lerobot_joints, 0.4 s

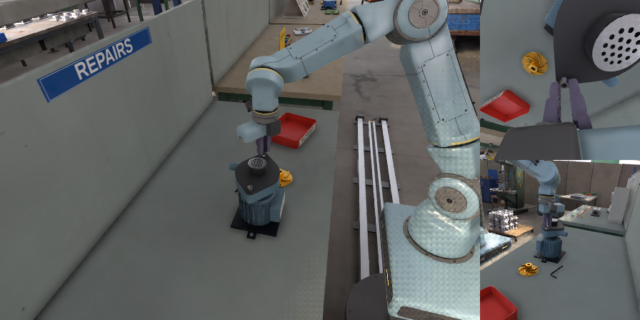R joints 38 28 53 100 -45 75 -142, 537 -7 189, 0 1 -100, 61 79 1, 12. Torso joints 414. Camera 388 629 648, 26 -75 -61, -96 -29 -6
{"j1.pos": 38.5, "j2.pos": 28.2, "j3.pos": 52.6, "j4.pos": 100.1, "j5.pos": -45.1, "j6.pos": 74.9, "j7.pos": -141.7, "grip.pos": 17, "t1.pos": 413.6}

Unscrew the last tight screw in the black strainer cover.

{"j1.pos": 37.6, "j2.pos": 26.4, "j3.pos": 50.3, "j4.pos": 100.3, "j5.pos": -42.9, "j6.pos": 74.7, "j7.pos": -132.2, "grip.pos": 36, "t1.pos": 413.6}
